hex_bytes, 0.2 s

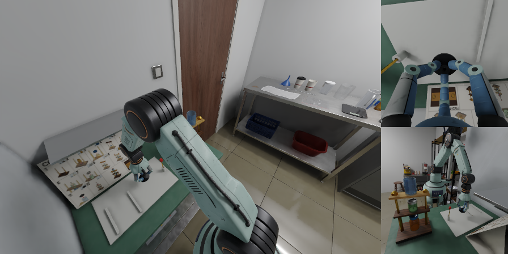R -270 687 384, -1 100 0, -98 -1 -22, 18, tips 0 -17 146, 15 8 146, -15 9 146. Base. Camera 781, 0 64 77, 100 0 0

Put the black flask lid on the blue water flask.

7326AE64E800800800F94800800800800800800800800800800800800
